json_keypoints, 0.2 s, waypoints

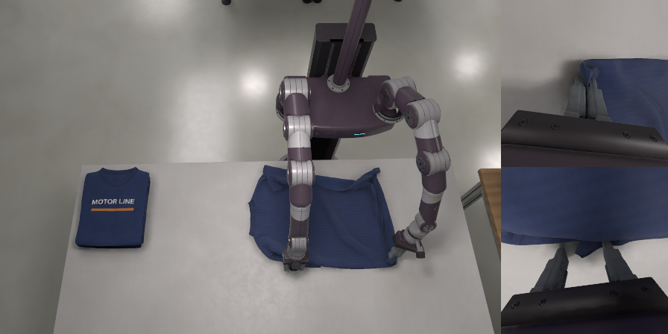R 601 -179 21, 21 0 -98, -1 100 0, 55. L 558 227 31, 37 -34 -87, -19 -94 29, 7. Base. Camera 967 -342 1732, -43 -1 -90, 0 100 -1
{"right": {"points": [575.1, -179.4, 138.7, 601.0, -216.8, 21.5, 600.1, -142.1, 21.3]}, "left": {"points": [513.9, 267.5, 134.5, 555.5, 214.3, 34.4, 560.5, 239.3, 26.7]}, "base": [0.0, 0.0, 0.000]}

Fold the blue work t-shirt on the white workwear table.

{"right": {"points": [575.4, -179.7, 136.7, 601.3, -214.0, 19.5, 600.5, -145.7, 19.3]}, "left": {"points": [513.9, 267.6, 134.5, 555.9, 216.1, 33.8, 560.2, 237.8, 27.2]}, "base": [0.2, 0.0, 0.000]}
